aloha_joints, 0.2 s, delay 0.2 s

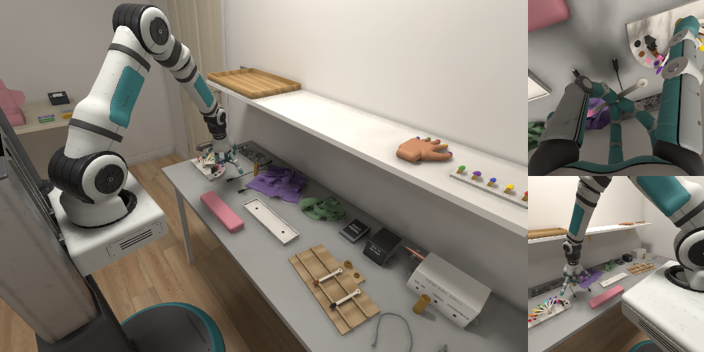R joints -24 35 109 0 20 7, 590 231 138, 26 11 -96, 92 27 28, 6, tips 0 -11 134, 105 -34 136, 7 9 134, -7 9 134, -104 -34 137. Torso joints 749. Base. Camera 17 -599 745, 58 59 -57, 73 -68 4
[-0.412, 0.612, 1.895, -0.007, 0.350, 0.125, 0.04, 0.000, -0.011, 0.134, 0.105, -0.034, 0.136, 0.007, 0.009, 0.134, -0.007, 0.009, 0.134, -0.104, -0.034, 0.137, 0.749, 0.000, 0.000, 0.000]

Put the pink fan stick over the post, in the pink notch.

[-0.550, 0.870, 1.480, 0.004, 0.723, -0.050, 0.00, 0.000, -0.008, 0.131, 0.107, -0.034, 0.135, 0.005, 0.006, 0.132, -0.005, 0.006, 0.132, -0.105, -0.034, 0.136, 0.749, 0.000, 0.000, 0.000]
